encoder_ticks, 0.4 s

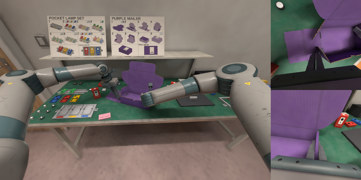R joints 102 9 -119 105 41 -81 120, 723 -10 24, 80 -12 -59, -16 -99 -1, 9. L joints 97 49 -99 93 102 -70 34, 674 265 32, 12 -28 -95, -15 -95 27, 4. Torso joints 550. Base. Camera 140 19 493, 81 16 -57, 19 -98 0
3207,2149,694,3245,2519,1124,3416,9,3153,2607,925,3102,3210,1250,2433,4,550,0,0,2048

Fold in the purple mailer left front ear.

3196,2138,672,3246,2470,1099,3447,8,3162,2496,914,3063,3259,1206,2492,7,548,0,0,2048
